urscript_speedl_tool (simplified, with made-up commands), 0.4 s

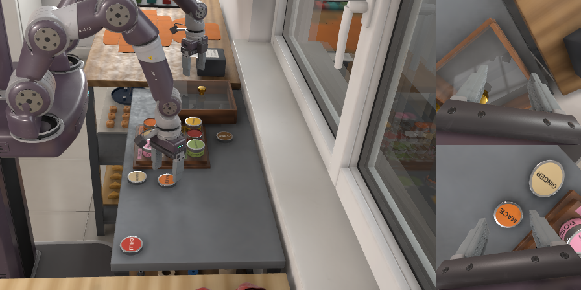R -91 848 1142, -1 100 1, -76 -1 65, 70. L -40 781 1683, 0 100 0, 64 0 77, 70. Base. Camera 893, 3 55 83, 100 -6 0

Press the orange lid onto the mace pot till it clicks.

right: speedl(in_tool([0.002, 0.000, 0.001, 0.00, 0.00, 0.00]), a=5)
right: rq_move(64)
left: speedl(in_tool([0.000, 0.000, 0.000, 0.00, 0.00, 0.00]), a=5)
left: rq_move(64)
set_base([0.000, 0.000, 0.000])
